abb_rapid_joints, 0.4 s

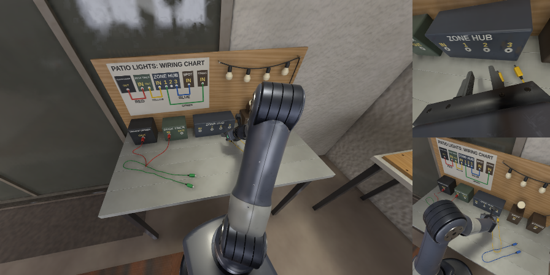R joints 36 36 99 81 34 65, 558 -215 88, 75 15 -65, 20 -98 0, 36. Torso joints 428. Camera 18 105 661, 67 -24 -70, -35 -94 -1
MoveAbsJ [35.5,36.2,99.1,81.3,33.9,65.0], vmax, fine, tool0;
g_MoveTo 35.8;
Set_torso [427.5];

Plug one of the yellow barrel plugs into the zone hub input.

MoveAbsJ [43.1,42.4,94.0,77.5,41.3,60.2], vmax, fine, tool0;
